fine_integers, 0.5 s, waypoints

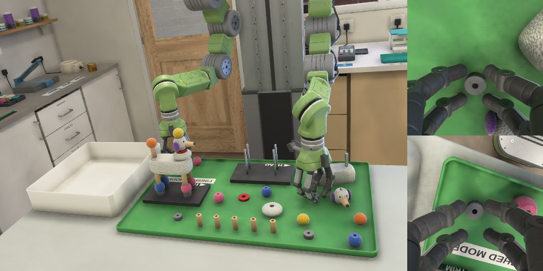R 356 -283 51, 0 0 -100, -34 94 0, 17, tips 18 -17 147, 18 16 146, -18 17 147, -18 -17 146. L 509 190 24, 0 0 -100, -77 64 0, 17, tips 18 16 146, 18 -16 146, -18 -17 147, -18 16 146. Base. Camera 1462 265 647, -85 -34 -40, -31 94 -15
35632,-28259,5094,-5432,30942,-52,1693,1842,-1673,14665,1842,1620,14650,-1842,1672,14680,-1842,-1655,14637,50863,18964,2382,13313,-28426,-12,1693,1842,1647,14644,1842,-1646,14625,-1842,-1658,14681,-1842,1645,14638,0,0,0

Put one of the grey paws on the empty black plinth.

35604,-28260,5101,-5432,30941,-52,1734,1842,-1626,14651,1842,1707,14691,-1842,1707,14691,-1842,-1709,14690,50863,19010,2267,13315,-28454,9,805,1842,1147,14644,1842,-1246,14625,-1842,-1158,14681,-1842,1130,14641,17,-8,0
